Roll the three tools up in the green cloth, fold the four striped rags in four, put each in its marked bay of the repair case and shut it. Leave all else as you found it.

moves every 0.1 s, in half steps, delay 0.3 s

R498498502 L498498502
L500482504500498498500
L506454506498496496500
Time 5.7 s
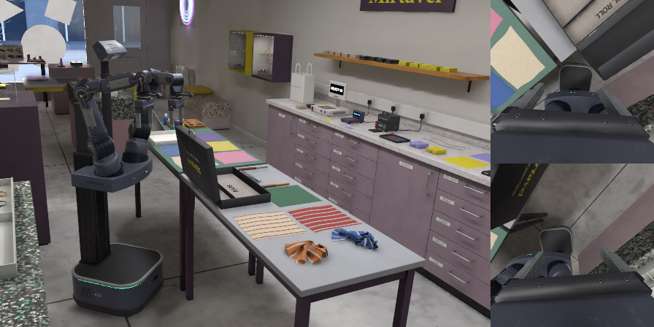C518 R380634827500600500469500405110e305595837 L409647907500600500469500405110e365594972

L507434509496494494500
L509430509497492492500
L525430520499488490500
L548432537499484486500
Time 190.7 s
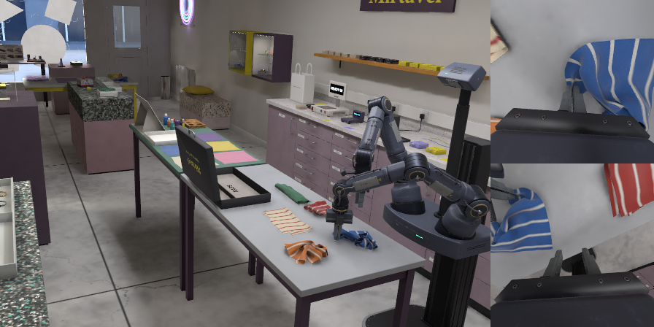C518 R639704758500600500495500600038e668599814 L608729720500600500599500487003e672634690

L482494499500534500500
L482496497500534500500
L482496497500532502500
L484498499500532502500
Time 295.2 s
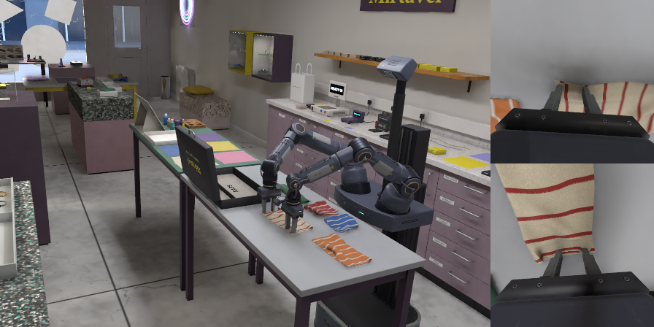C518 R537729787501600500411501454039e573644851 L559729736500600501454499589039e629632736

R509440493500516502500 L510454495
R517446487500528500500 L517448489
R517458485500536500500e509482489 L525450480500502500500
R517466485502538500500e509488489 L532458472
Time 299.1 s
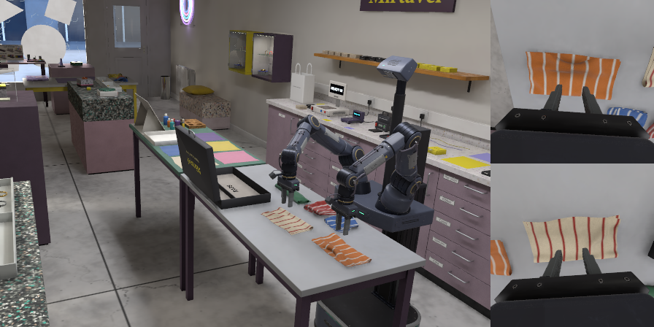C518 R556708761500600500448500586039e586629832 L606708692500600500458500591039e669610720

R503564508 L504562504
R504562506 L504562504
R502550504e486528493 L502550504
R502534502e488524495 L502534502
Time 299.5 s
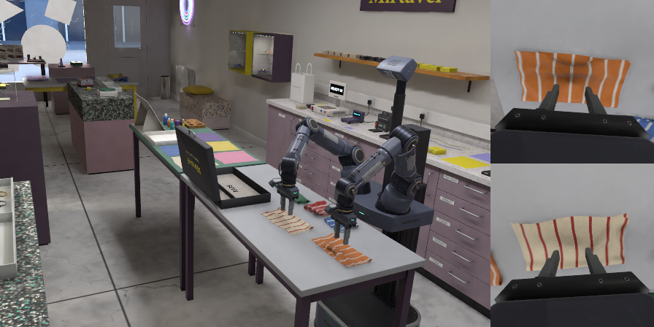C518 R557720763500600500450500587050e584632831 L607720693500600500457500591050e666613717

R502516502 L502516502
hold
hold
hold
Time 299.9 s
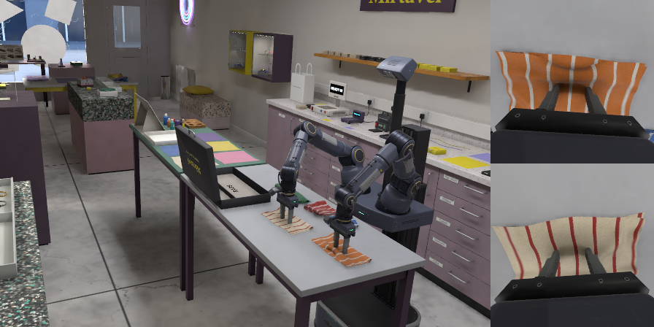C518 R557729763500600500450500587050e581637830 L607729693500600500458500591050e662618715

R502506502500500500494 L502504502500500500494
hold
hold
R502506504500500498494
hold
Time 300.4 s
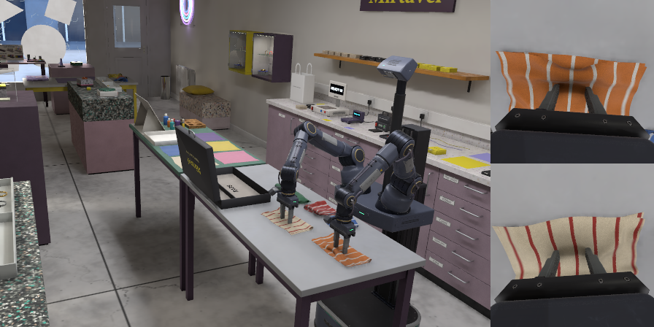C518 R557729763500600500450500587049e581637829 L607729693500600500458500591050e662618715

R502506502500500500494 L502504502500500500494
hold
R502506502500500500494 L502504502500500500494
hold
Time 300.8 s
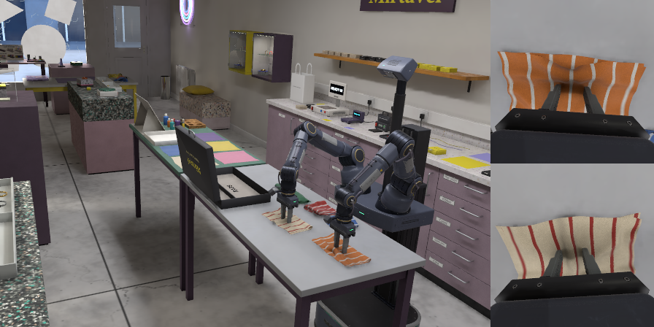C518 R557729763500600500450500587033e581637830 L607729693500600500458500591039e662618715

R502506504500500500494 L504504502500500498494
hold
R502506504500500498494 L502504502500500500494
hold
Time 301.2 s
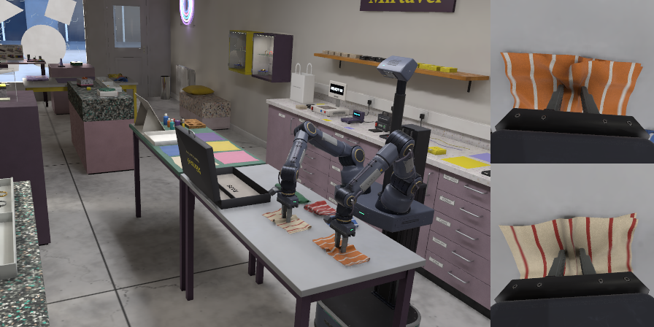C518 R557729763500600500450500587027e582637829 L607729693499600500458500591033e662618715

R502506502502500500494 L502504502500500500494
hold
R504506502500500500497 L504504500500500500494
hold
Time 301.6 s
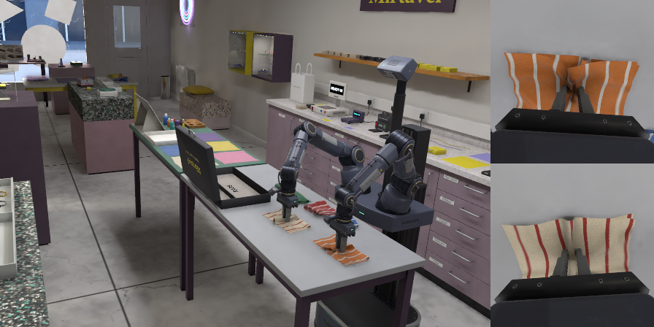C518 R557729763500600499451500587011e581637830 L607729693500600500458500591016e662618715

R502506504500500500497 L504504502500500500497
hold
L502504502500500498497
hold
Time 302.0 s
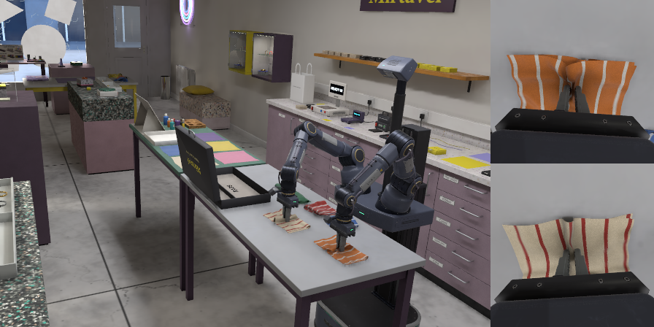C518 R557729763500600499451500587008e582637829 L607729693499600500458500591007e662618715

R502506504500500498497
R502506504500500498504
R502508506502500500504
R502508504502500500504 L502504502500500500504
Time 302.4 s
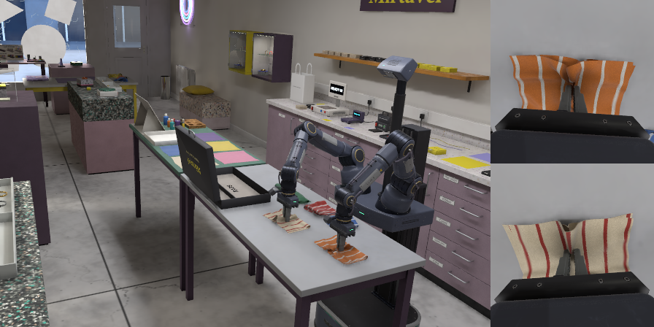C518 R557729763500600499451500587007e582636829 L607729693500600500458500591005e661618715

R502506504
hold
hold
hold
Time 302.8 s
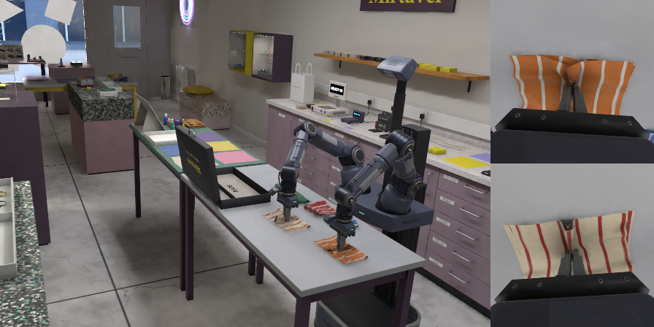C518 R557729763500600500451500587004e582637829 L607729693500600500458500591005e661618715

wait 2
R502494504500498500492 L502488502
R502482504 L502470502
R500464504500500500500 L502450502
R502452504 L500436502
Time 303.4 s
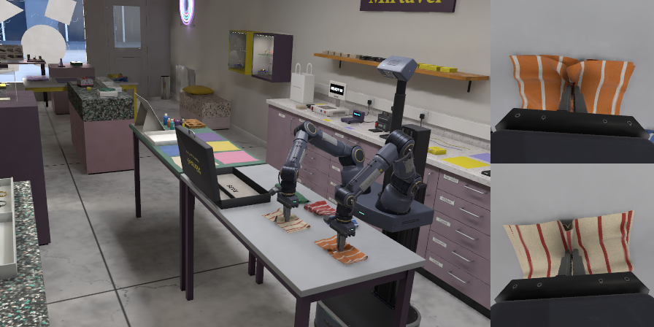C518 R557729763500600500451500587003e582637829 L607729693500600500457500591005e661618715

R502448502 L496430504
R500450500 L492432505
R498450500 L488436505
R498450500500502500500 L484438505
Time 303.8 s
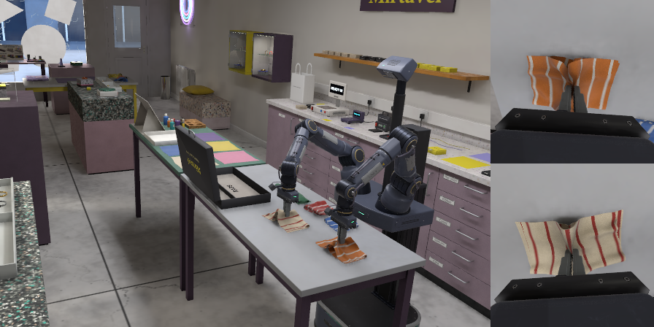C518 R557723763500600500450500587003e583633831 L607720693500600500457500591005e665614717

R498452500 L475440508
R496452500 L469444512
R494452498500502500500 L461450517
R494452496 L457458519
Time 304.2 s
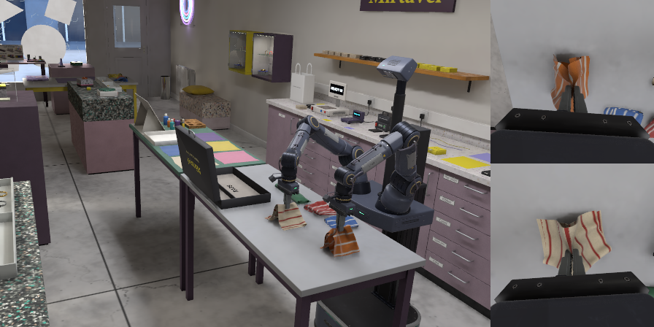C518 R556711763500600500451500587003e585629832 L604705694500600500457500591005e668610721

R494452496500504500500 L450464523
R494452498e502498496 L448466525
R492452497500504500500e502500494 L446470526
R490454495500506500500e505502488 L448472525
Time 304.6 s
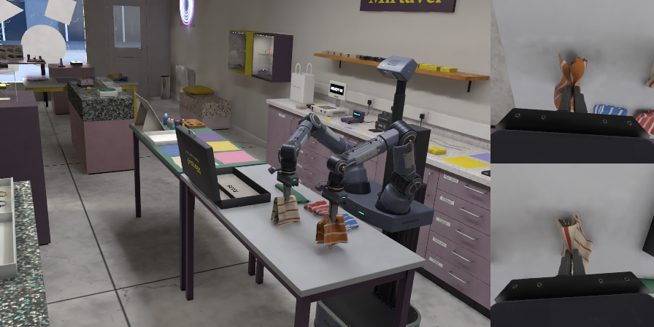C518 R555701762500600500452500588003e587627832 L595695697500600500458500591005e665609723

R492458493 L454474523
R494464496500504500500 L461478519
R494470498 L469480516
R496478498500504502500 L477486512
